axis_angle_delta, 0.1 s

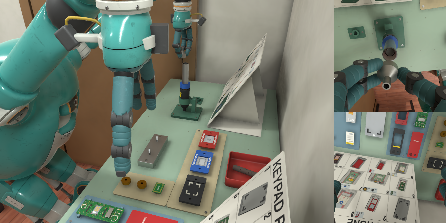R 491 -490 357, 0 0 -100, 0 100 0, 126, tips 0 -75 146, 12 74 147, -12 74 147. L 528 178 249, 0 1 -100, -39 -92 -1, 17, tips 0 17 144, 12 -17 146, -12 -18 146. Base. Camera 563 -793 552, -8 87 -49, 100 9 -1

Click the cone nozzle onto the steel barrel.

right position: 0.0 0.0 0.0
left position: 0.2 -0.1 -0.3; rotation: -0.29 -0.96 0.00 2.7; gripper: 0.2; thumb: 0.0 -2.5 -1.3; index: 0.0 2.2 -0.9; middle: 0.0 2.3 -1.0
